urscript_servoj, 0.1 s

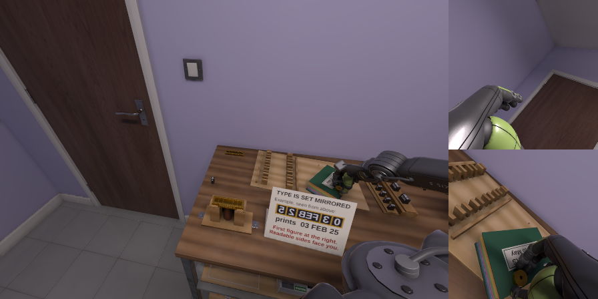R joints 66 120 -94 107 -116 32 -132, 242 -648 72, -1 0 -100, 75 -66 -1, 24, tips 15 27 124, 23 66 125, 6 65 125, -10 40 65, -21 39 59. L joints 20 37 58 140 69 -71 78, 340 378 493, 75 -65 13, -57 -73 -38, 96, tips 15 12 123, 21 -106 124, 4 -106 125, -13 -107 122, -28 -104 102. Torso joints 439. Base. Head -33 36. Camera 93 -48 574, 68 -44 -59, -54 -84 0
servoj([1.1438, 2.0936, -1.6488, 1.8628, -2.0208, 0.5642, -2.2961]) # right
rq_move(192) # right
set_thumb([0.015, 0.027, 0.124]) # right
set_index([0.023, 0.066, 0.125]) # right
set_middle([0.006, 0.065, 0.125]) # right
set_ring([-0.010, 0.040, 0.065]) # right
set_little([-0.021, 0.039, 0.059]) # right
servoj([0.3470, 0.6464, 1.0112, 2.4498, 1.2091, -1.2333, 1.3586]) # left
rq_move(0) # left
set_thumb([0.015, 0.012, 0.123]) # left
set_index([0.021, -0.106, 0.124]) # left
set_middle([0.004, -0.106, 0.125]) # left
set_ring([-0.013, -0.107, 0.122]) # left
set_little([-0.028, -0.104, 0.102]) # left
set_torso([0.439])
set_base([0.000, 0.000, 0.0000])
set_head([-0.5748, 0.6278])

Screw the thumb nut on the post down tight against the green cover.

servoj([1.1517, 2.0905, -1.6543, 1.8661, -2.0459, 0.5818, -2.2539]) # right
rq_move(205) # right
set_thumb([0.015, 0.028, 0.125]) # right
set_index([0.023, 0.064, 0.126]) # right
set_middle([0.006, 0.063, 0.125]) # right
set_ring([-0.010, 0.041, 0.066]) # right
set_little([-0.021, 0.039, 0.060]) # right
servoj([0.3474, 0.6469, 1.0106, 2.4503, 1.2085, -1.2335, 1.3594]) # left
set_base([0.000, 0.000, -0.0003])
set_head([-0.5720, 0.6265])
